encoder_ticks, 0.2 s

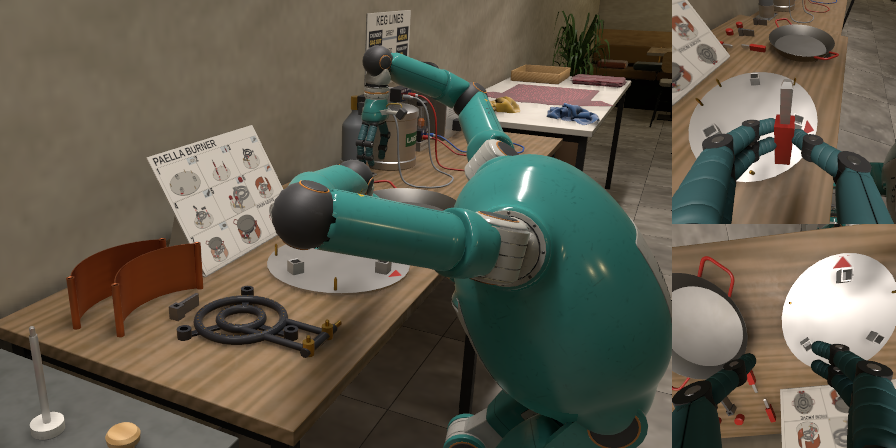R joints 151 107 -89 115 119 -109 -29, 384 -359 234, 0 1 -100, 30 95 1, 60, tips 0 -40 146, 12 38 147, -12 38 147. L joints 128 67 -80 137 -90 33 -70, 355 -71 163, 5 -78 -63, -100 -6 1, 13, tips 0 16 144, 12 -15 146, -12 -15 146. Torso joints 348. Base. Camera 121 1247 650, 20 -92 -34, -97 -22 1
3761,3264,1030,3362,3397,808,1718,60,0,-40,146,12,38,147,-12,38,147,3503,2812,1139,3606,1024,2419,1249,13,0,16,144,12,-15,146,-12,-15,146,348,0,0,2048

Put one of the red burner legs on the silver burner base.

3760,3265,1029,3362,3396,810,1717,61,0,-40,145,12,38,147,-12,38,147,3423,2717,1133,3555,973,2302,1173,0,0,-12,128,12,10,134,-12,8,135,348,0,0,2048
